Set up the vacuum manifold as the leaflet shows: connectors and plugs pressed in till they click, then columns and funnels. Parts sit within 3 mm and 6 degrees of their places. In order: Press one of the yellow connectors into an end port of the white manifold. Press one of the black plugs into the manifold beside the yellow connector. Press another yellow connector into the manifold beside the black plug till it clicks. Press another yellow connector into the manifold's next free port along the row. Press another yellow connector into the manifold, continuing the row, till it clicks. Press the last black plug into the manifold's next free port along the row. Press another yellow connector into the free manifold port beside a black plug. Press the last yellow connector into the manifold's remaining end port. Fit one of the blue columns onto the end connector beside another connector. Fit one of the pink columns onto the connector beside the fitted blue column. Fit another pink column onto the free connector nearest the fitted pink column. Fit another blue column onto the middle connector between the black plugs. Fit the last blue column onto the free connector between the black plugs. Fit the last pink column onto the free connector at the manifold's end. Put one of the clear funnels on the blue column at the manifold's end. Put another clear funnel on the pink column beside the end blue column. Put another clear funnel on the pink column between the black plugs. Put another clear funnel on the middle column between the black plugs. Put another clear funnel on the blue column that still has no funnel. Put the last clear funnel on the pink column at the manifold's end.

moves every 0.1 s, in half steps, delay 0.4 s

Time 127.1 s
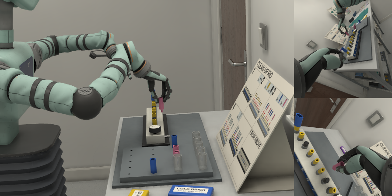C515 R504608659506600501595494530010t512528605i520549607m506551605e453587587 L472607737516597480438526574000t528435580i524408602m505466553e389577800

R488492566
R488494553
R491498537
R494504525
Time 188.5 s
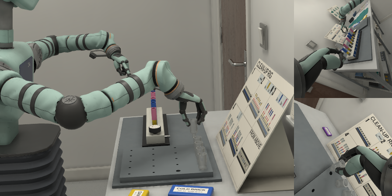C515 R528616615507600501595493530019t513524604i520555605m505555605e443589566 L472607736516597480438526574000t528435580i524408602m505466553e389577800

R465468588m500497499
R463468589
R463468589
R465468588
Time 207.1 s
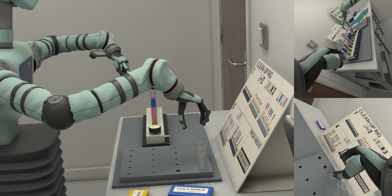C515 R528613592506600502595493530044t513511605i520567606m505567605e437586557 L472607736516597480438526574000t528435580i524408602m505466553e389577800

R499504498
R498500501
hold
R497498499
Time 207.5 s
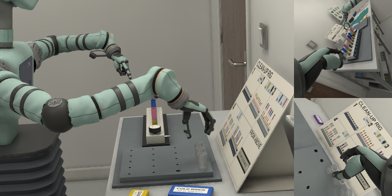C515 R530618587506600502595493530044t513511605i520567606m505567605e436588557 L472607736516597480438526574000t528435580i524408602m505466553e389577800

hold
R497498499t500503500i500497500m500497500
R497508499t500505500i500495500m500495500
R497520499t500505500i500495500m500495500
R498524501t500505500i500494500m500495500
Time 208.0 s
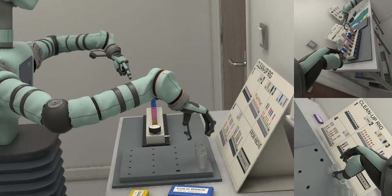C515 R530619587507600502595493530044t513511605i520567606m505567605e436589557 L472607737516597480438526574000t528435580i524408602m505466553e389577800

R498524501t500505500i500494500m500495500
R497520499t499505500i500494500m500495500
R497512499t499506500i500493500m500495500
R497506499t500506500i500493500m500495500
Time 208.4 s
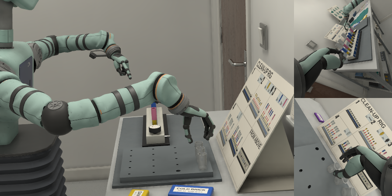C515 R530622587506600502595493530035t513515605i520563606m505563605e436590557 L472607737516597480438526574000t528435580i524408602m505466553e389577800

R497502499t500506500i500493500m500495500
Rt500501500i500498500m500495500
Rt500500499i500499499m500495500
R497496499t500505499i500495499m500499500
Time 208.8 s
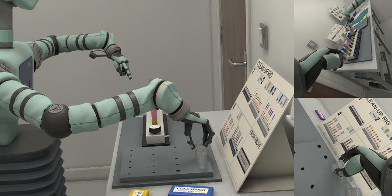C515 R530626587507600502595493530021t513521605i520555606m505556605e435593557 L472607737516597480438526574000t528435580i524408602m505466553e389577800

R497492499t501510498i499493499m500499499
R497482499t501514497i499492498m500498498
R496468502m500496498
R492456515t502512497
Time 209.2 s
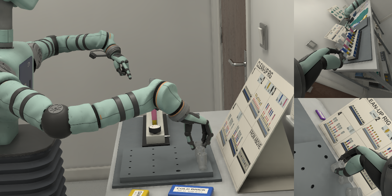C515 R530626587507600502595493530019t512521605i520553606m505552606e435593557 L472607737516597480438526574000t528435580i524408602m505466553e389577800

R484448532
R474452557
R467462578
R466468585
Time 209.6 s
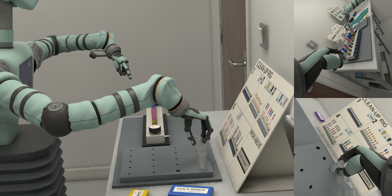C515 R530622587507600502595493529017t511523605i521553606m505553605e436591557 L472607736516597480438526574000t528435580i524408602m505466553e389577800

R464468586
R464468586
R464470586
R464470586
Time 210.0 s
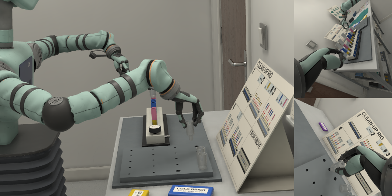C515 R523612604507600502595493529017t512523605i521553606m505553605e437587558 L472607737516597480438526574000t528435580i524408602m505466553e389577800

R464470586
R464468586
R463468585e532486547
R463470585e530488552
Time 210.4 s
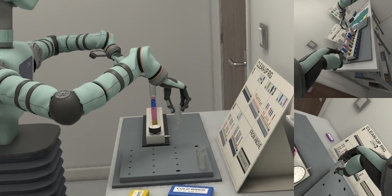C515 R517607621507600502595493529017t512523605i521553606m505553605e441585561 L472607737516597480438526574000t528435580i524408602m505466553e389577800

R463470585
R466470581t503511498
R469472573
R472478562
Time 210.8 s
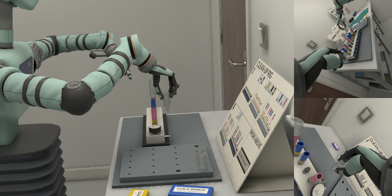C515 R508600643507600502595493529017t512523605i521553606m505553605e449580573 L472607737516597480438526574000t528435580i524408602m505466553e389577800

R477484549
R483490535
R487496524
R491502513
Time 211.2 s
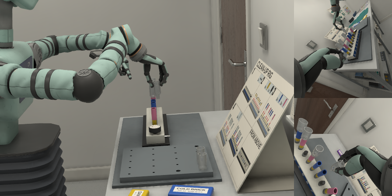C515 R502594660507600502595493529017t513523605i521553606m505552605e454575584 L472607737516597480438526574000t528435580i524408602m505466553e389576800

R495504504
hold
hold
hold
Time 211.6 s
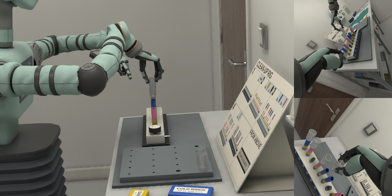C515 R499594666507600502595493529017t513523605i521553606m505552605e455573589 L472607737516597480438526574000t528435580i524408602m505466553e389576800

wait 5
R498504496501500502500
R497512495502500504500
R497512495502500504500
R498510496502500504500
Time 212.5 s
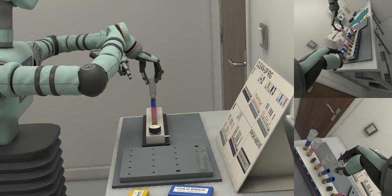C515 R499594667507600502595493530017t513523605i521553606m505552605e455574589 L472607737516597480438526574000t528435580i524408602m505466553e389576800

R497508499
R497508499
R496510497
R496514497
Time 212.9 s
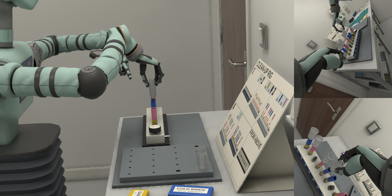C515 R499597666504600503595495530017t513523605i521553606m505552605e455575589 L472607737516597480438526574000t528435580i524408602m505466553e389576800

R499512498
R499508498
hold
R496500497
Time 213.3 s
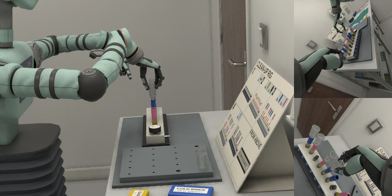C515 R499600666503600503595496530017t513523605i521553606m505552605e455577588 L472607737516597480438526574000t528435580i524408602m505466553e389576800

hold
R499498498
hold
hold
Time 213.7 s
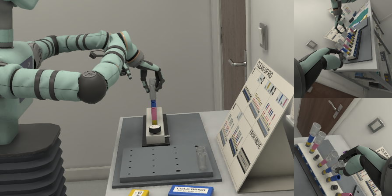C515 R499602666503600503595496530017t513523605i521553606m505552605e455578588 L472607737516597480438526574000t528435580i524408602m505466553e389576800

Rt502509498i498494498m500498499
R496496497t501503500i499498500m500499500
Rt500499500i500501500m500501500
Rt500499500m500501500
Rt500498500i500502500m500502500
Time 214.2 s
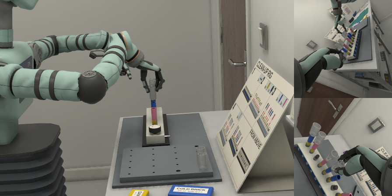C515 R499602666503600503595496530017t513523605i521553606m505552605e455578588 L472607737516597480438526574000t528435580i524408602m505466553e389577800

Rt500498500i500502500m500503500
Rt500495499i500507499m500506500
R499494498t500492499i500511499m500511500
R499482498t500491499i499512499m500511500
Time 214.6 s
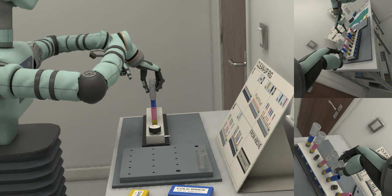C515 R499602666503600503595496530020t513521606i521554606m505554605e455578588 L472607737516597480438526574000t528435580i524408602m505466553e389577800

R497472495
R503468479t500497500i499503500
R510468457
R521486432
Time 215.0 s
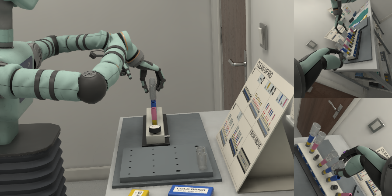C515 R499602666503600503595496529030t513517605i521560606m505559605e455578588 L472607737516597480438526574000t528435580i524408602m505466553e389576800

R525506414
R528516406
R529516408499500498500e474528446
R527518409e472528451
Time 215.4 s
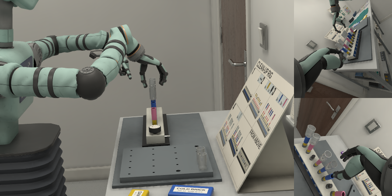C515 R501596662503600503595496529044t513511605i520568605m505567605e454575585 L472607737516597480438526574000t528435580i524408602m505466553e389576800

R529518408
R529518408499500498500
R527520409
R527518409
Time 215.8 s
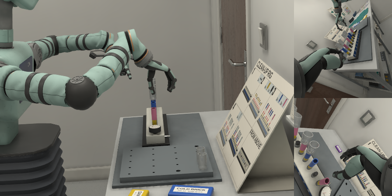C515 R507599642504600503595495530044t513511605i520567605m505567605e448579572 L472607737516597480438526574000t528435580i524408602m505466553e389577800

R530516410
R529518408499500498500
R527518409
R528518411
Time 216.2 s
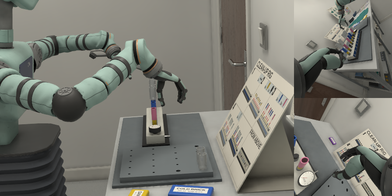C515 R514603622505600503595495530044t513511605i520567605m505567605e441583562 L472607737516597480438526574000t528435580i524408602m505466553e389577800

R528518411
R526516416498502496500
R523516424
R519518438
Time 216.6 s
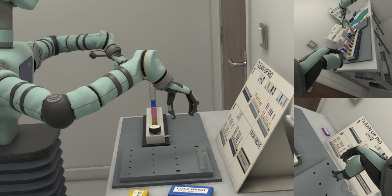C515 R522609599505600503595494530044t513511605i520567605m505567605e435586555 L472607737516597480438526574000t528435580i524408602m505466553e389577800

R513518454
R506518471
R501518484497500499500
R499512494
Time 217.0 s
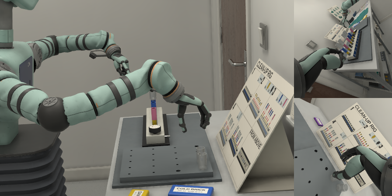C515 R528612583506600503595493530044t513511605i520567605m505567605e434587554 L472607736516597480438526574000t528435580i524408602m505466553e389577800

R499506498
hold
hold
hold
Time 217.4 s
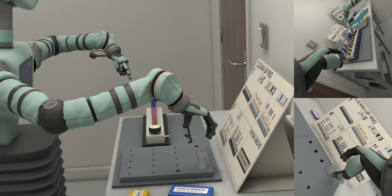C515 R530617576506600502595493530044t513511605i520567605m505567605e434589555 L472607736516597480438526574000t528435580i524408602m505466553e389577800

hold
hold
R497498504
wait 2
R497496499
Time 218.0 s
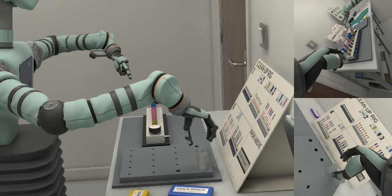C515 R530618575506600502595493530044t513511605i520567605m505567605e434589555 L472607736516597480438526574000t528435580i524408602m505466553e389577800

hold
R497498499t500504500i500497500m500497500
R497508499t500506500i500495500m500495500
R497520499t500506500m500495500
R497524499t500505500i500495500m500495500
R497522499t500505500i500495500m500495500
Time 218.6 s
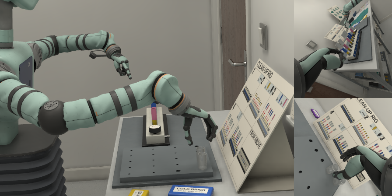C515 R530619576506600502595493530044t513511605i520567605m505567605e434589555 L472607736516597480438526574000t528435580i524408602m505466553e389577800

R497518499t500505500i500495500m500495500
R497512499t500505500i500495500m500495500
R497506499t500505500i500494500m500495500
R498502501t500505500i500494500m500495500
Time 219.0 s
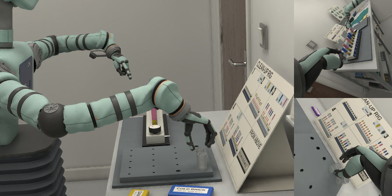C515 R530623576506600502595493530032t513517605i520562605m505561605e434591555 L472607736516597480438526574000t528435580i524408602m505466553e389577800

R498500501t500505500i500494500m500495500
Rt500502500i500498500m500499500
R497496499t500506498i500497499m500498499
R497492499t501510497i499496498m500497498
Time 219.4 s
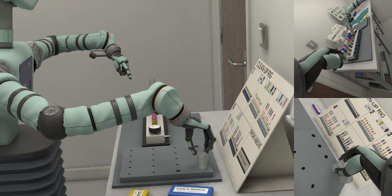C515 R530626576506600502595493530021t513522605i520556606m505555605e434593555 L472607736516597480438526574000t528435580i524408602m505466553e389577800

R497482499
R496468502t501510497i499494498m500495498
R492454515
R483446535
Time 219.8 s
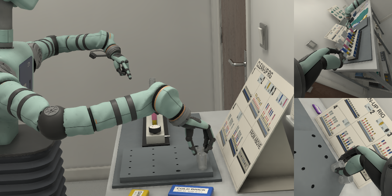C515 R530626576506600502595493530019t513523605i520554606m505554606e434593556 L472607737516597480438526574000t528435580i524408602m505466553e389577800

R476452561
R468462580
R465468588
R465468588
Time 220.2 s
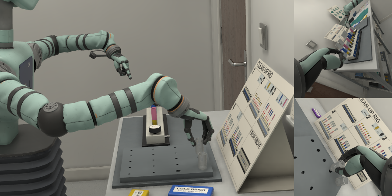C515 R529619578507600502595493530018t513523604i520554605m506554605e434590555 L472607736516597480438526574000t528435580i524408602m505466553e389577800

R463468589
R463468589
R463466589
R465466588
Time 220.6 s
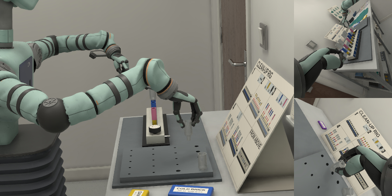C515 R522611596507600501595493529018t513523604i520554605m506554605e434587554 L472607737516597480438526574000t528435580i524408602m505466553e389577800

R465468588
R463468589
R463468589
R465470588
